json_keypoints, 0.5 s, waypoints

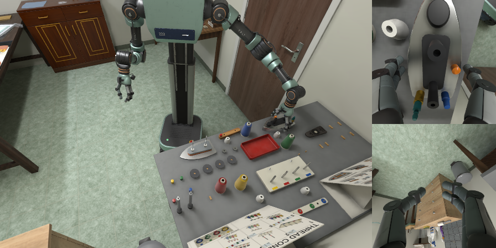R 390 -277 189, 39 -11 -91, 36 93 5, 32, tips 0 -25 145, 12 24 147, -12 24 147. L 331 691 36, 0 -1 -100, -89 -46 0, 119, tips 0 69 145, 12 -68 147, -12 -68 147. Base. Camera 1189 199 942, -65 -8 -76, -12 99 0
{"right": {"points": [343.3, -263.9, 298.3, 380.7, -301.1, 187.5, 399.8, -252.6, 189.9], "thumb": [0.0, -25.2, 145.1], "index": [11.5, 24.0, 146.6], "middle": [-11.5, 24.0, 146.6]}, "left": {"points": [330.7, 691.9, 156.4, 268.9, 659.4, 36.5, 392.9, 723.2, 36.4], "thumb": [0.0, 68.8, 145.5], "index": [11.5, -67.7, 147.0], "middle": [-11.5, -67.8, 147.0]}, "base": [0.0, 0.0, 0.000]}

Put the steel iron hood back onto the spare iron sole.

{"right": {"points": [343.2, -263.9, 298.4, 380.6, -301.1, 187.4, 399.7, -252.5, 189.9], "thumb": [0.0, -25.5, 145.2], "index": [11.5, 24.4, 146.7], "middle": [-11.5, 24.4, 146.7]}, "left": {"points": [331.1, 691.4, 150.8, 279.2, 664.3, 30.8, 383.4, 717.8, 30.8], "thumb": [0.0, 55.8, 145.5], "index": [11.5, -56.7, 147.0], "middle": [-11.5, -56.8, 147.0]}, "base": [0.0, -0.1, 0.000]}
